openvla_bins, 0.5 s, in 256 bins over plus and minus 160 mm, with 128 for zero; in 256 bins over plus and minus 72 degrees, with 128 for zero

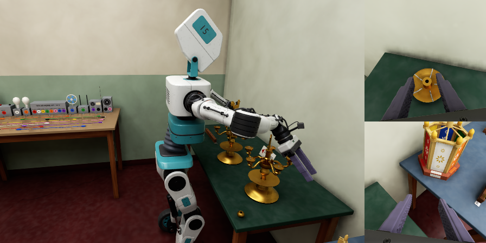R 536 222 871, 51 84 -20, -66 24 -71, 59. L 532 7 1910, 57 54 62, 57 29 -77, 48. Base. Camera 741, 2 -94 -34

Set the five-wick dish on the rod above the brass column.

128 128 128 128 128 128 117 142 166 152 128 128 128 96 128 128 128
